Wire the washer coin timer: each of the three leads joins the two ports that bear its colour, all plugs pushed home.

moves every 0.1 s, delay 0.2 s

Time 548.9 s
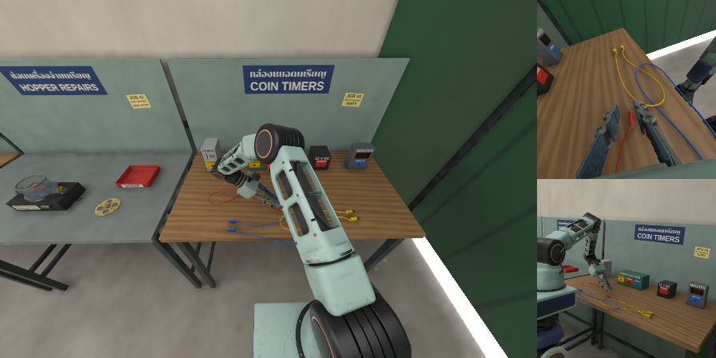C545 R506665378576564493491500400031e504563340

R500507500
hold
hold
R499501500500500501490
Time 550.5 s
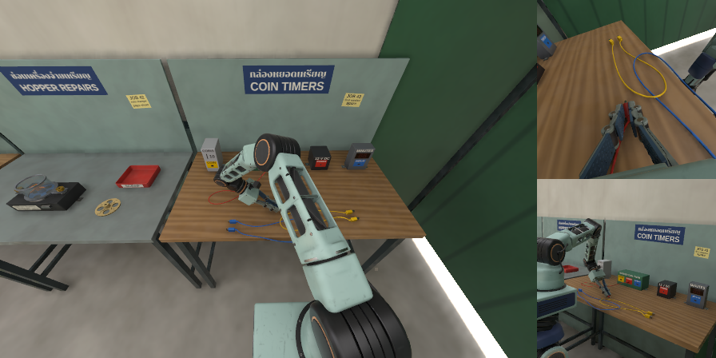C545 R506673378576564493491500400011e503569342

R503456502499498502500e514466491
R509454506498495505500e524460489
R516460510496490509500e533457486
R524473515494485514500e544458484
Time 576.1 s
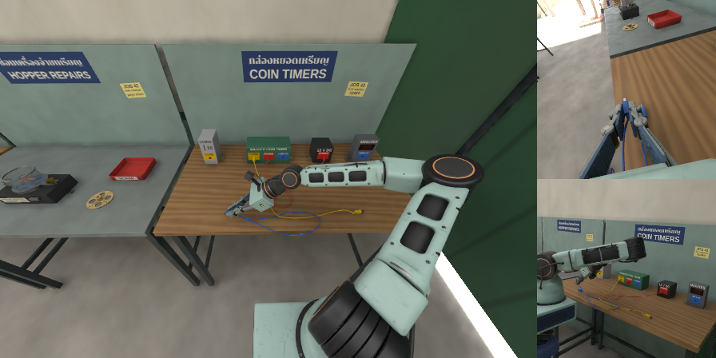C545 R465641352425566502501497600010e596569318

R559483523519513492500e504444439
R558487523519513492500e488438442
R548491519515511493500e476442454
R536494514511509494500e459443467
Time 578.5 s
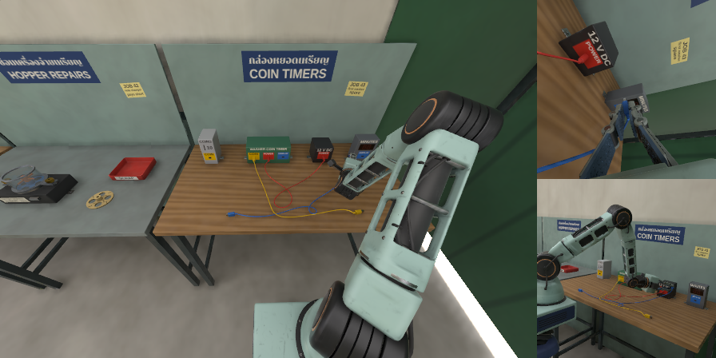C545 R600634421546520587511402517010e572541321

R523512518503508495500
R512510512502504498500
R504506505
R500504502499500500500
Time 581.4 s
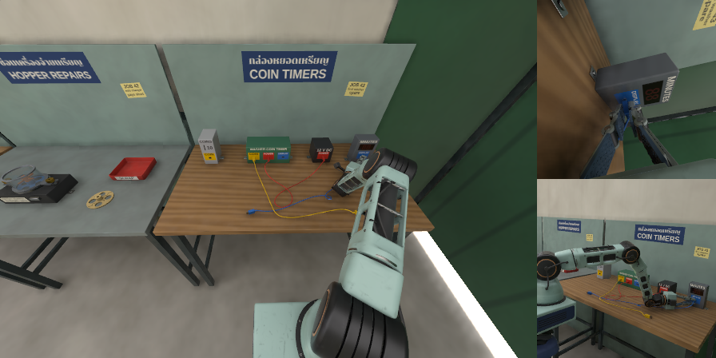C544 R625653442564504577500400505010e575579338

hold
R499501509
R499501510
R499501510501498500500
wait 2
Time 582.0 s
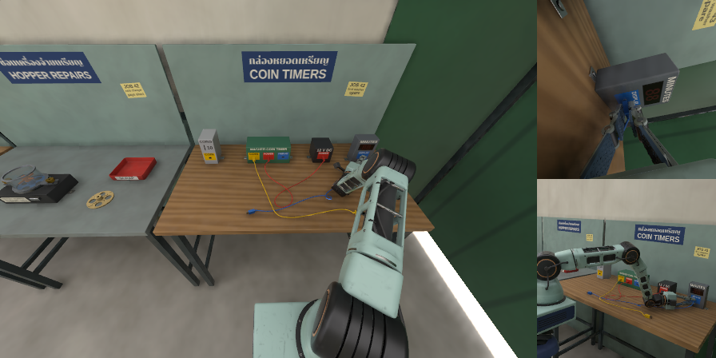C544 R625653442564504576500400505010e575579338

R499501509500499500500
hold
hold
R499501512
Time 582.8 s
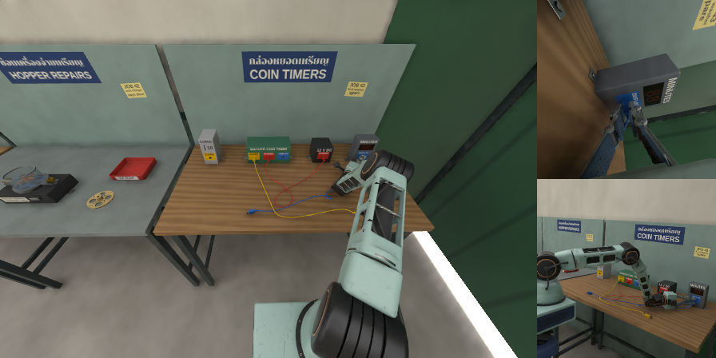C544 R625653443565504576501400505010e574580339

R499501515
R499501516
R499501513
R499501508
R499501504
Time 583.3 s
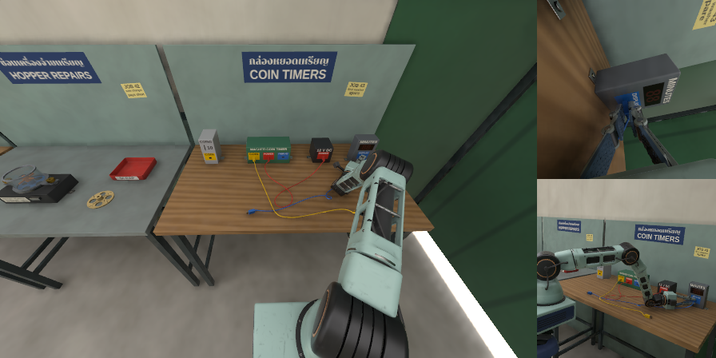C544 R625654444565504576501400505010e574580339

R499501500
R499501499
hold
hold
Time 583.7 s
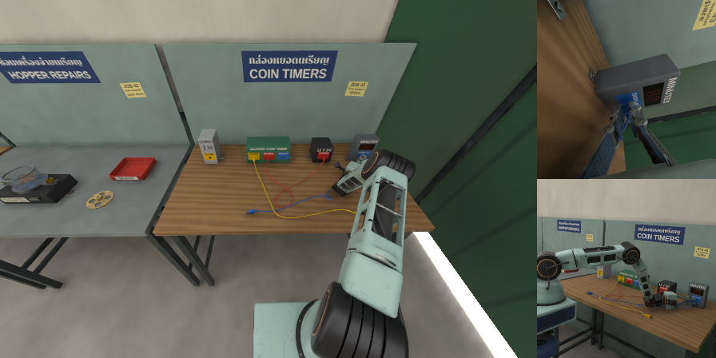C545 R625654442564504577501400505010e574579338

R500500500500500500500
hold
hold
hold
R500500499500500500515
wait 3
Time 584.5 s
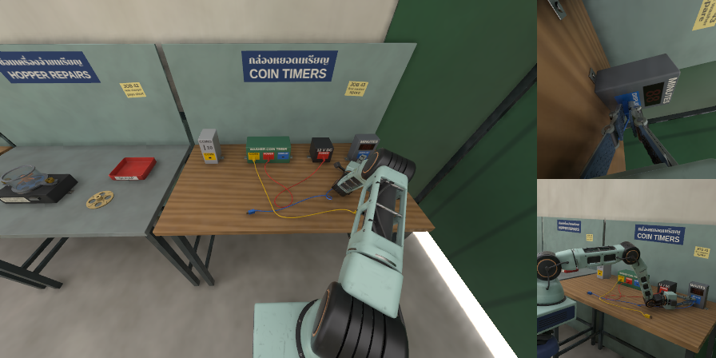C545 R625654442564504577501400505011e574579338

hold
hold
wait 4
R500499501
R500499501500499500500
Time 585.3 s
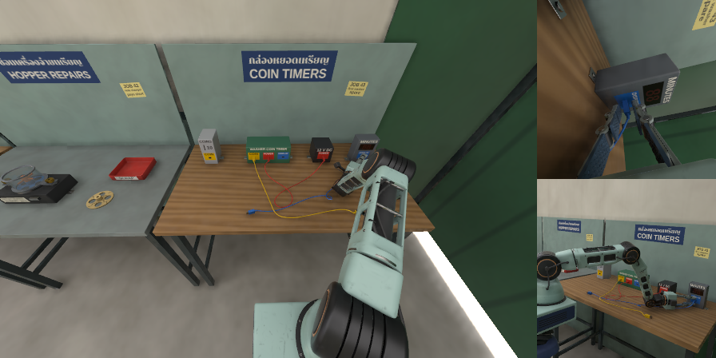C545 R625653442564504577501400505025e574579338

hold
hold
hold
R494501495500500500503
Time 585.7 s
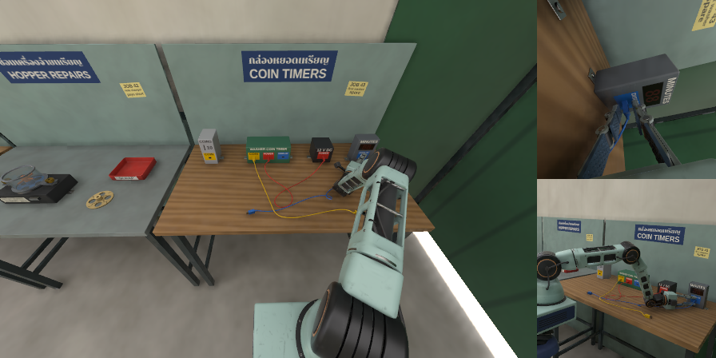C545 R625653442563504577501400505025e574578338

R488500490
R484495486
R485488484
R490476481500501501500
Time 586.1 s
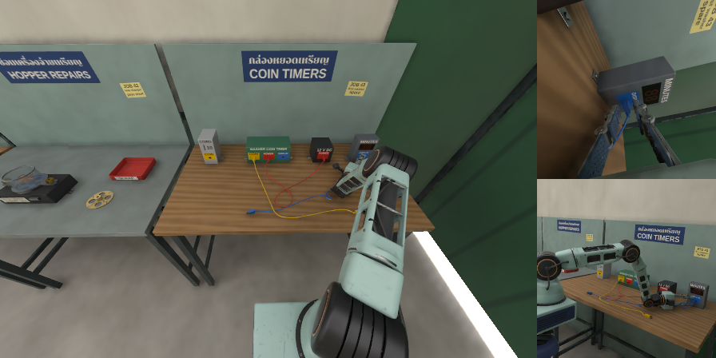C545 R622653439563504578501400505028e574577337

R496468478500503503500e502462486
R497470475501507509500
R496478472502512516500
R493483470502515521500
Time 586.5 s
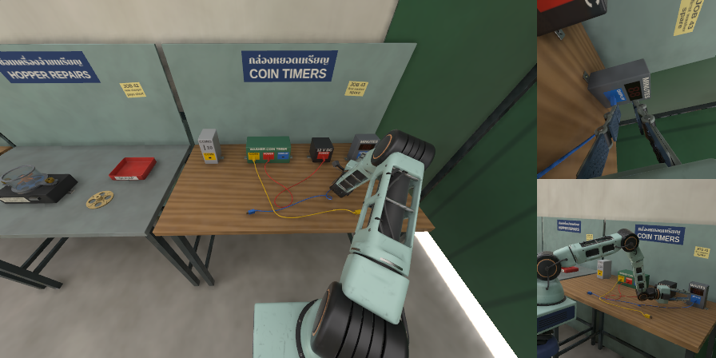C545 R618642431565507576505400505028e573564334

R492486467501518524500
R492487466501519525500e497463476
R490488467502519525500e498466474
R491489466502519526500e497468472
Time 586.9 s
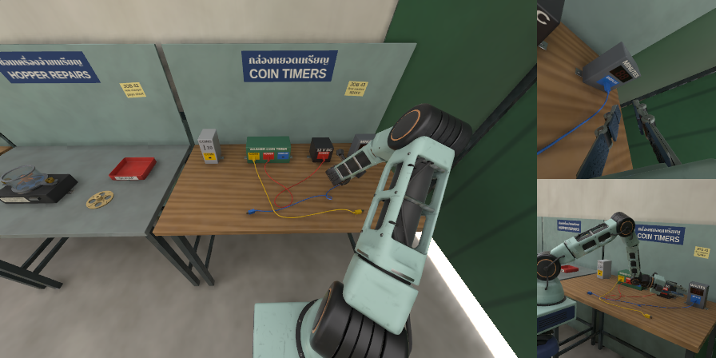C545 R615635417575528560536407498028e572547326

R490489467503519526500e497470472
R488491467505520524500e498475474
R487494466507521523500
R486498465509523521500
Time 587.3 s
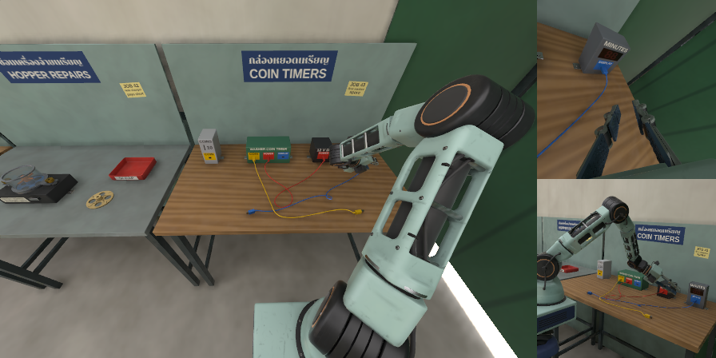C545 R610630402574554540565426479028e571533314

R486500466512524518500
R485505467514525514500
R485508468515525511500
R485512470516525508500
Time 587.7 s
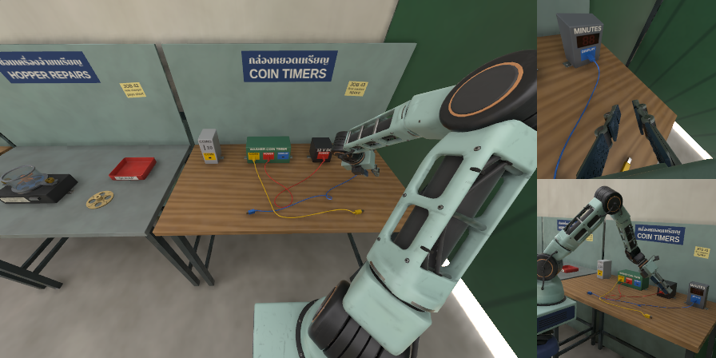C545 R604630387567569526570452446028e569524304

R485514471517526505500e497500502
R485516473517526503500e498505509
R485518475517526501500e497508515
R486518478516524499500e496511520
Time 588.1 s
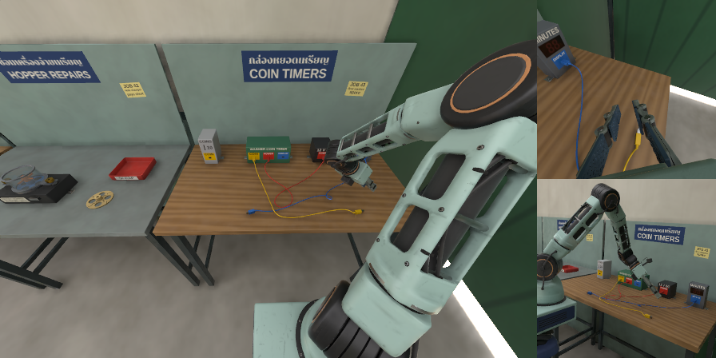C545 R597635374569570518546476415028e567522302

R488517481514521497500e497513521
R492512487510516498500
R495508492506510499500
R498504496
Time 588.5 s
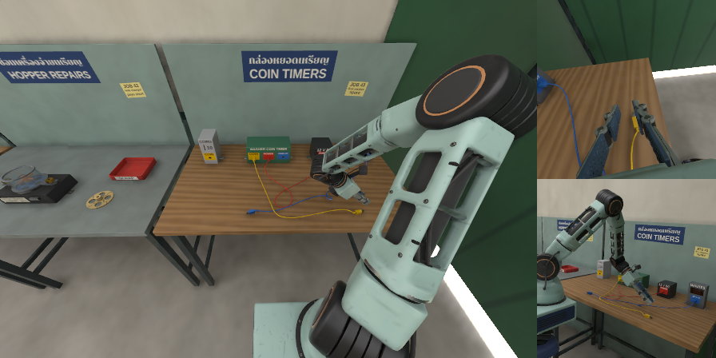C545 R592642365575565509516496401028e565526310

R499501499501501500500
hold
hold
R500508499499499500500
R500518498499498500500
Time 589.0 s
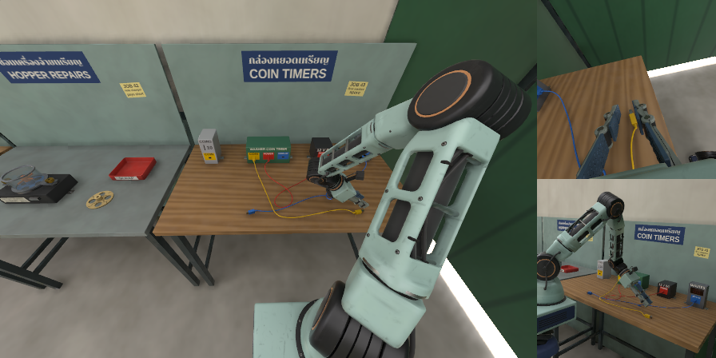C545 R591643364576564507509500400028e565528313

R500529498500496500500
R500534498500496500500
R500529498
R499518500e506514510
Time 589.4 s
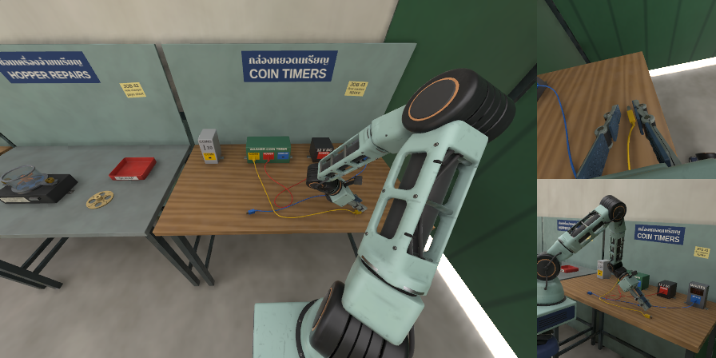C545 R591650363576564510513500401028e566532316

R499508500
hold
hold
R501501500500500501490
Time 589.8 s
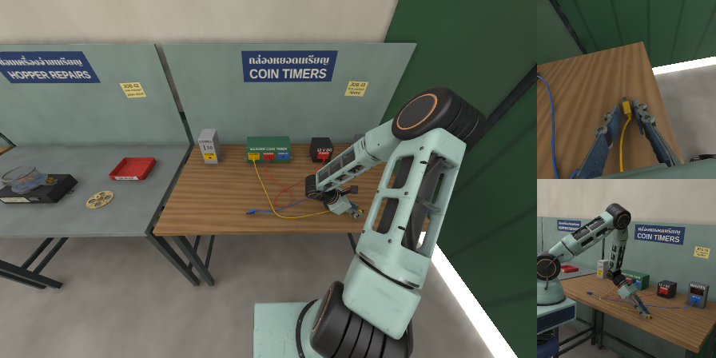C545 R591659363576564511514500401028e568539322

R501500500500500501490
R501500500500500500490
R500500501500499500477
hold
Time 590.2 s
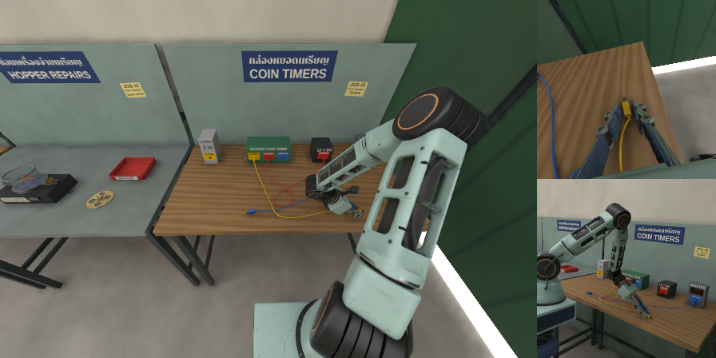C544 R591659363576565510514500401022e568538321

R500499500500500500500
hold
R500500500
hold
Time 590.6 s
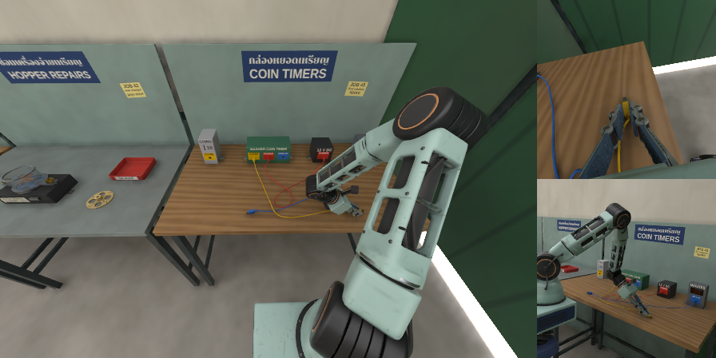C545 R591659363576565511515500401013e568538321

hold
hold
hold
R500493500
R500483500
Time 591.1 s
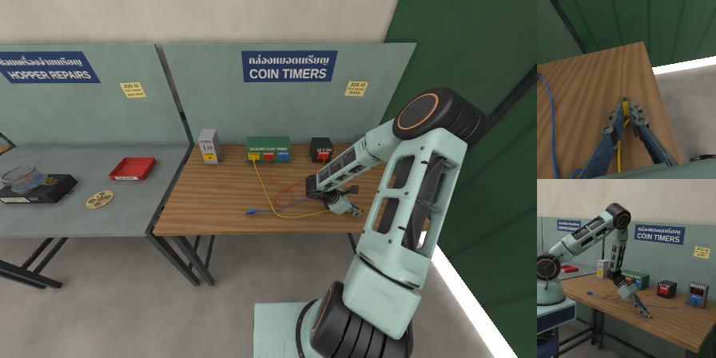C545 R591659363576564511515500401012e568538321

R498469500
R495458501501500500500
R484453504505499499500e484469472
R472456507508498499500e480473476
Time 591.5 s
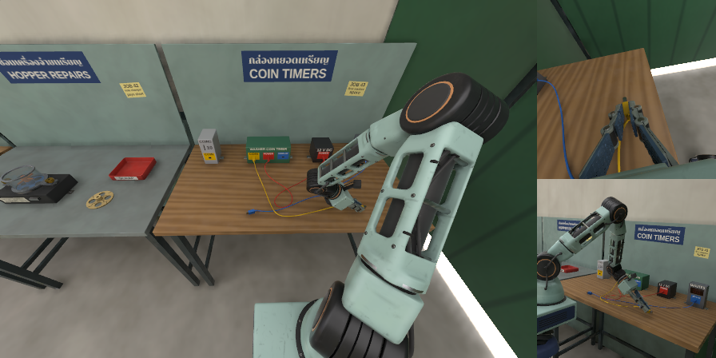C545 R590647363575565512515501401012e564529313

R459466511511497499500e476481488
R447475516514495499500e474489498
R442483516516495498500e475498508
R439485517517494499500e474502513
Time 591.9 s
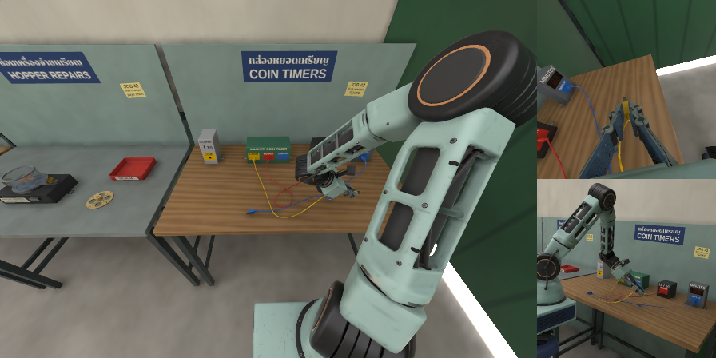C544 R576632367575562523519514403012e557521307

R439487517517494499500e475505517
R439488518517493500500e474508518
R439491520516492502500e475509517
R439493521515491505500e478510515
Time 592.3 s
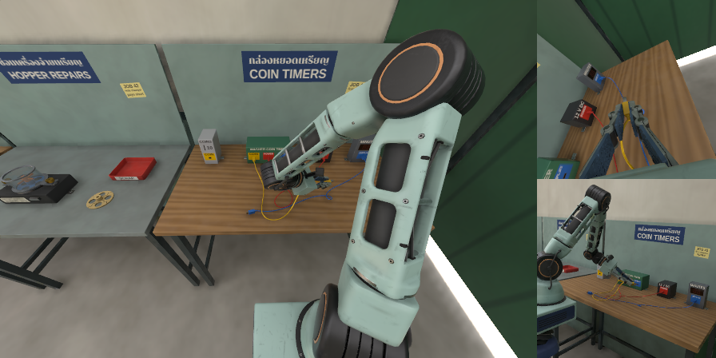C545 R550626374573551544528537411012e546521312

R440497523513489507500e481509513
R440499524512487509500e484509512
R440502525512485511500e488509511
R441503527511483512500e492509511
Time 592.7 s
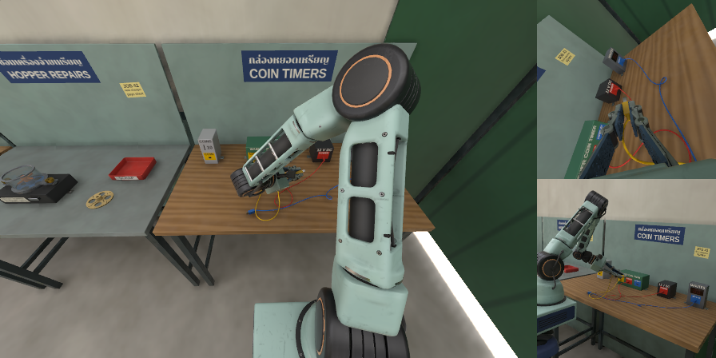C545 R524623383562545564536557426012e536525318

R441505528510481514500e496510511
R442507528509480515500e500512512
R442509529509479516500e504515514
R444510529508478517500e508518516
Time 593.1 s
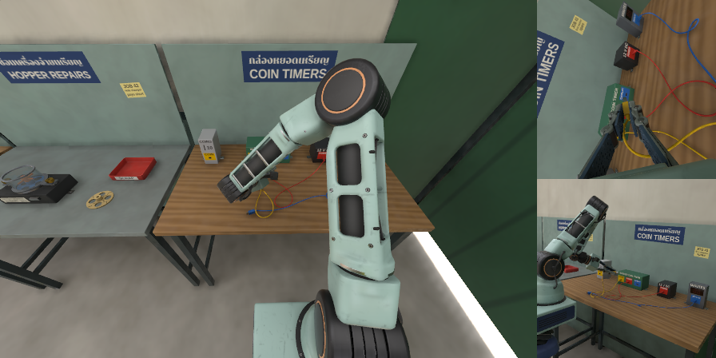C545 R495625397531542585538577449012e531531325

R445511529507477517500e513523518
R445511530507475518500
R445513530507475518500
R446514530506475519500
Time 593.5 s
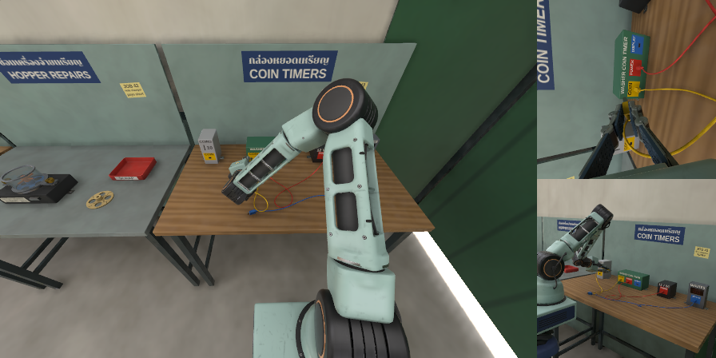C545 R472629408497536593531589467012e533538331

R448514529505475518500
R451514528505475517500
R458513524505479514500
R467512520504483511500
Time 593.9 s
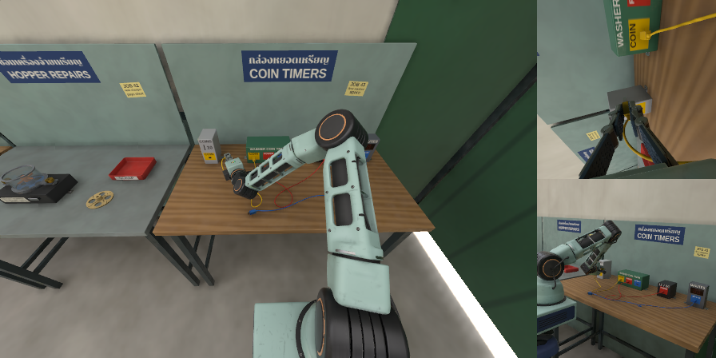C545 R445635422452518586511598485012e541562344

R479507514502488508500
R489505509501493505500
R496503504
hold
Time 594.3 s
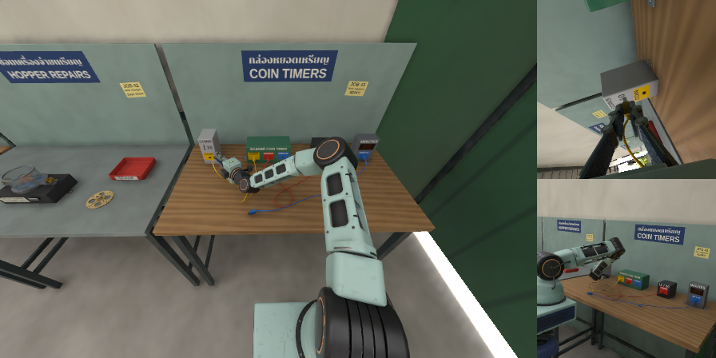C545 R435638428436508576501599490012e543577347

hold
R501500501
hold
R500501501
R496505501
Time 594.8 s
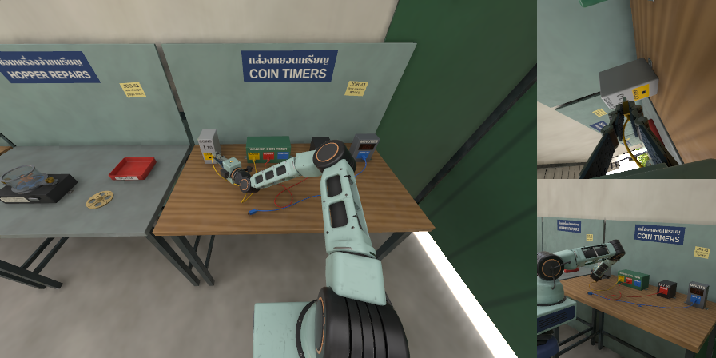C545 R434639429435507575500600490012e544580348

R491510502
R486517504
R483521506
R481523507499500500500
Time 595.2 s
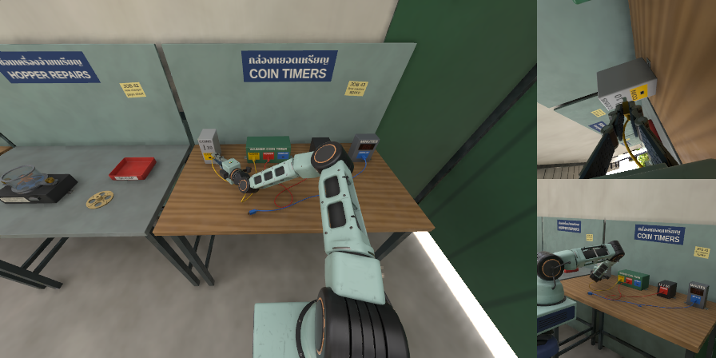C545 R432641430435507575500600490012e542582349

R482522507
R488516507
R494508508
R498502508
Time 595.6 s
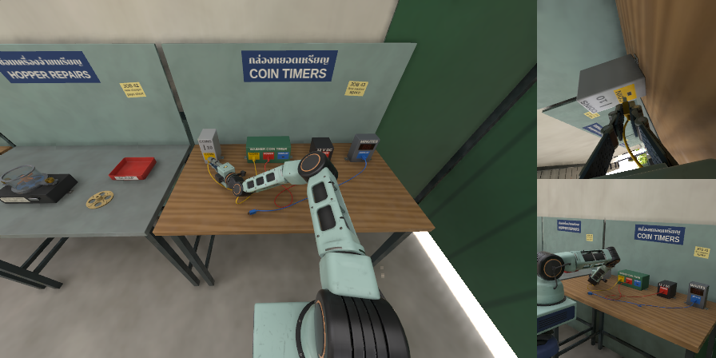C545 R424650432434508575500599490012e534592350

R499500507
R500501507501500501500
R500501506502500501500
R501501507503500500500
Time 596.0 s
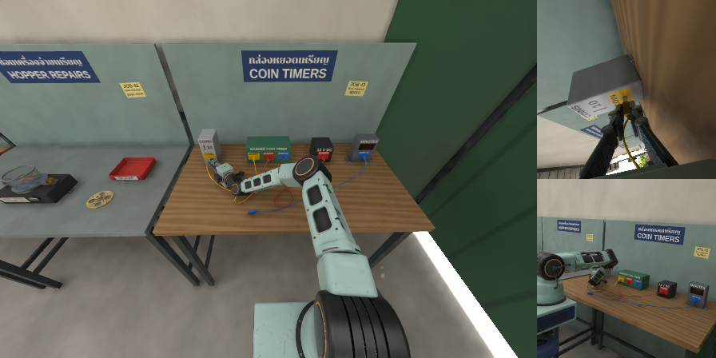C545 R423652436435508575500599490012e531594350

R501501506504500500500
R501501506503501500500
R501500505
hold
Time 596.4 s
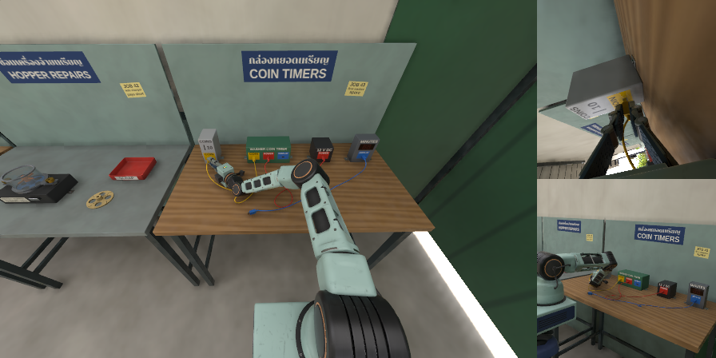C544 R422653438433504574499600494012e530598350

hold
R501500506
R501500510
R502500513501501500500
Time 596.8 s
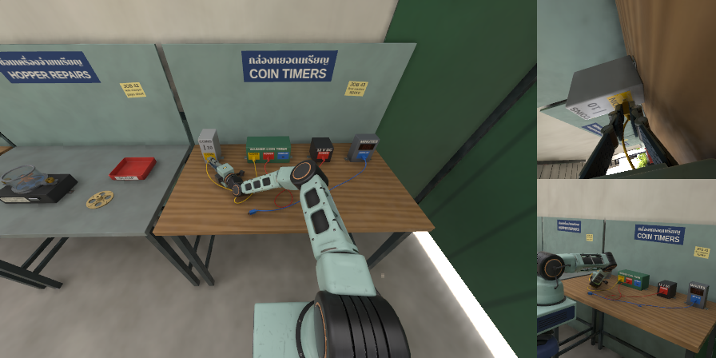C544 R422653438434503575499600495012e530599350

R502500515
R502500515
hold
hold
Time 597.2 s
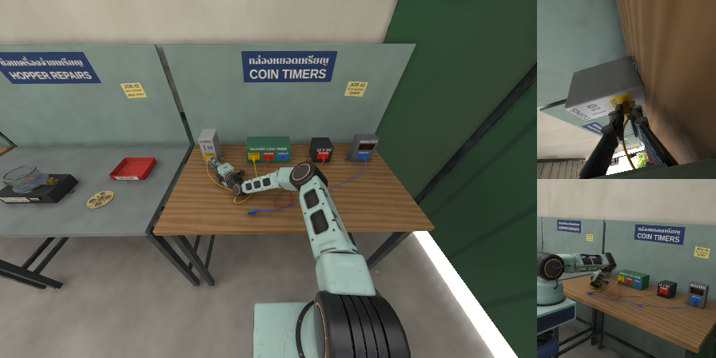C544 R422653440433503574499600496012e529600350

hold
hold
R502500512
R502500514
R502500511
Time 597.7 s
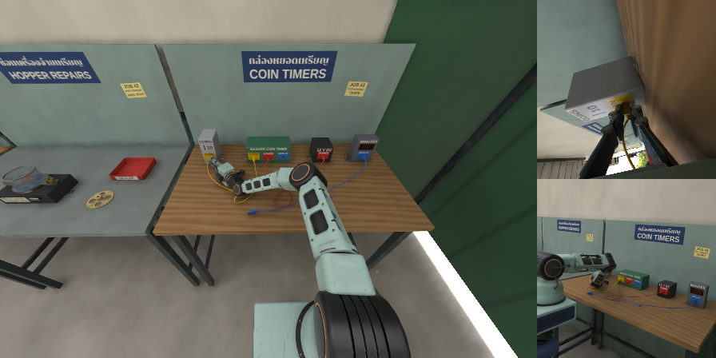C544 R422653440433502574499600496012e529600350

R501500507
R501500503
R501500500
R501500500
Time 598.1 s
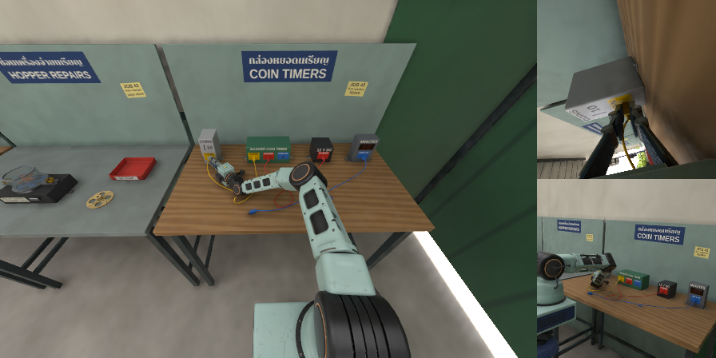C544 R422653440433502575499600496012e529600350

hold
hold
R501500500499500500515
hold
hold
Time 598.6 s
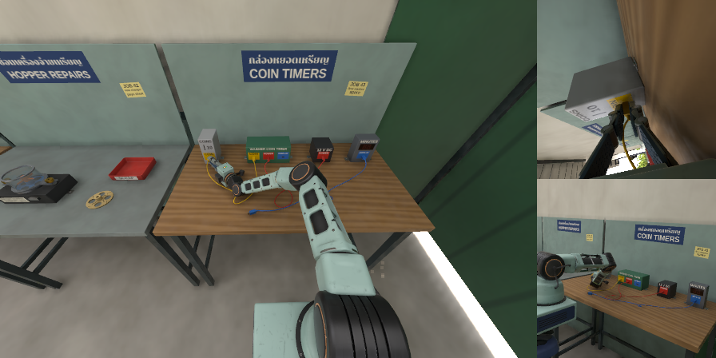C545 R422653439434503575499600496013e529599350

hold
hold
hold
hold
hold
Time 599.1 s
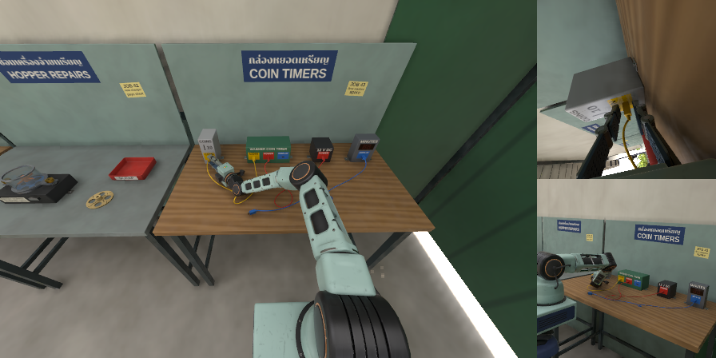C545 R422653439434503575499600495027e529599350

hold
R507500496500500500504
R514499491
R517493487
R514485483501500500500
R510474479502499499500
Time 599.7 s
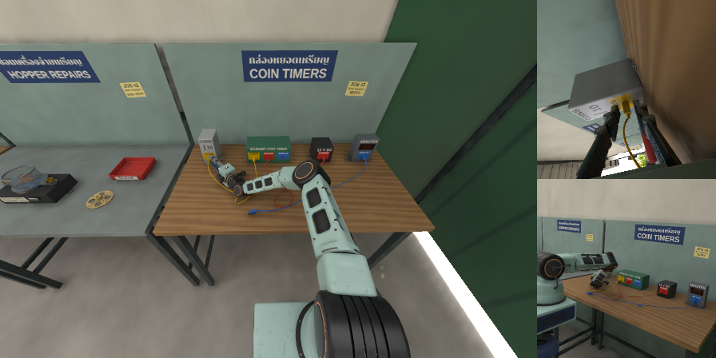C545 R425653437434503575499600495031e532598350

R509466474504498497500
R515467466511495494500
R523472458518492490500
R529475452523490487500
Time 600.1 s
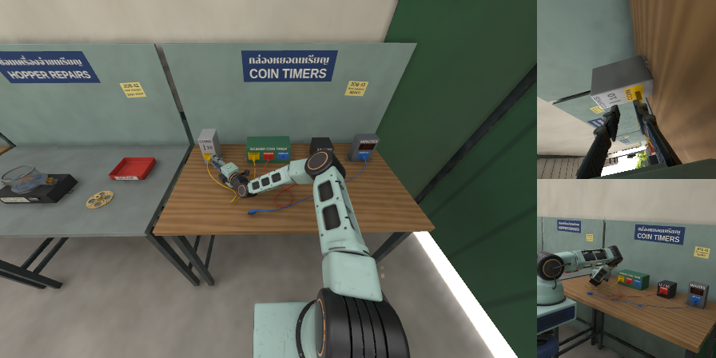C545 R430643428433502574502600498031e540586349

R531477449526488485500
R532482450526487485500
R532486453525485484500
R530492458523483482500
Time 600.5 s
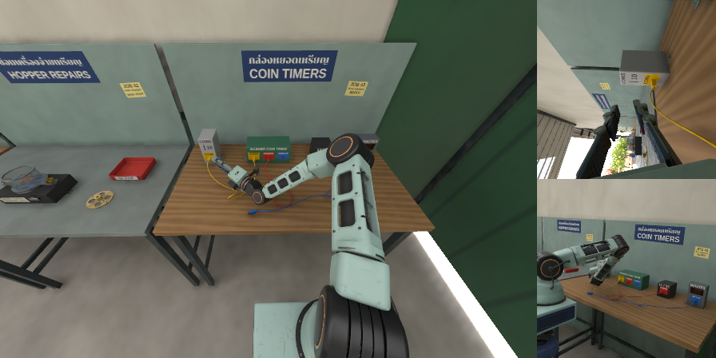C545 R442632408424494564518594530031e553572345

R528498464522482482500
R529504468521481481500
R528507471519481480500
R526510474518481480500
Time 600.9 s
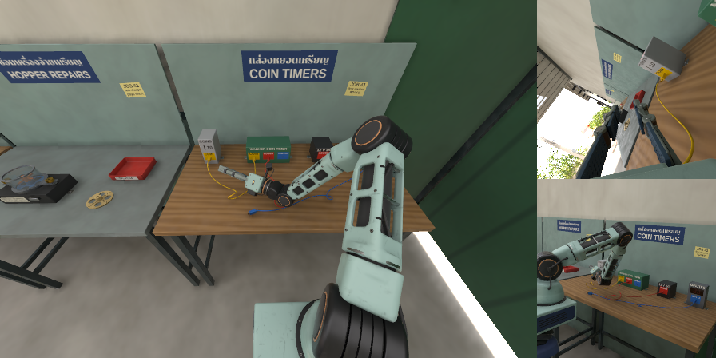C545 R456628390410497543528571565031e562556336

R526511476518480479500
R525513479517480479500
R525515479516480478500
R525516480516480478500
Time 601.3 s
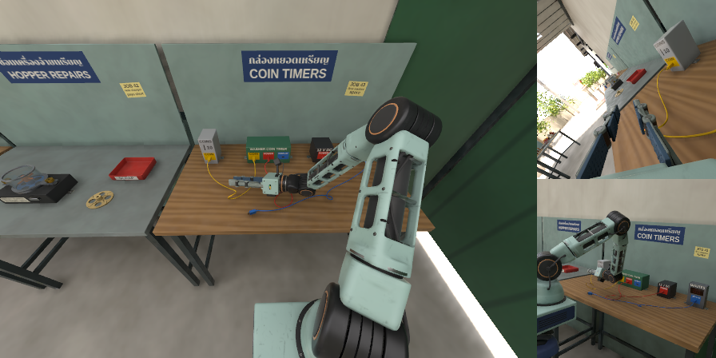C545 R467631378403517518524542588031e561544329

R525517482516481478500
R523517485514482479500
R521516486512483481500
R515512491509488486500
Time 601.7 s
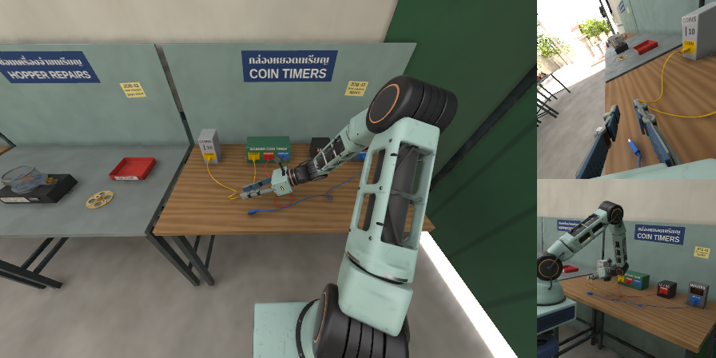C545 R479639368412548497503511599031e552531322

R510507495506492491500
R505504498503496495500
hold
R500500500
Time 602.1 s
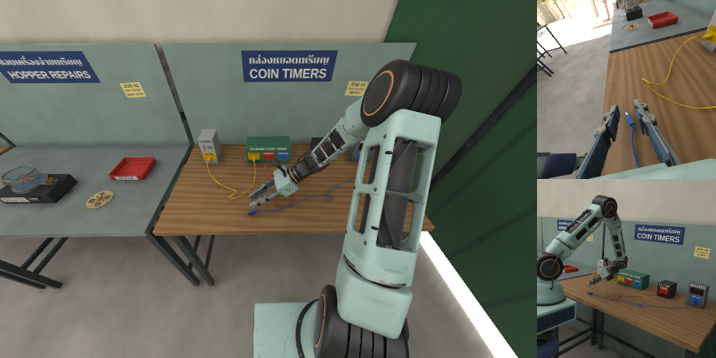C545 R485643365423563491489500599031e548528320

hold
R500501500
R499508499e505505505
R498517499
R499527499499501500500
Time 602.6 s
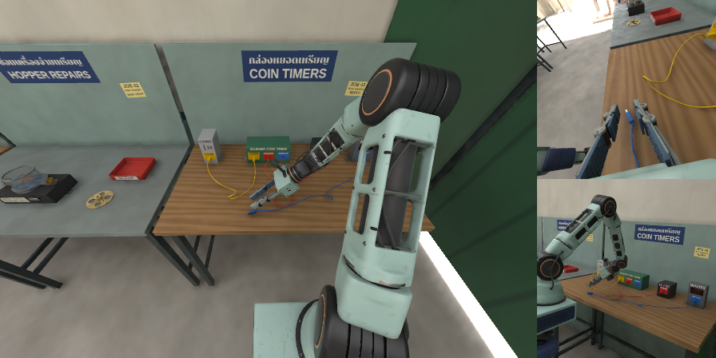C545 R485644364424564491488500599031e548527319

R498533499
R499528499
R500518499500500500500
R501508500
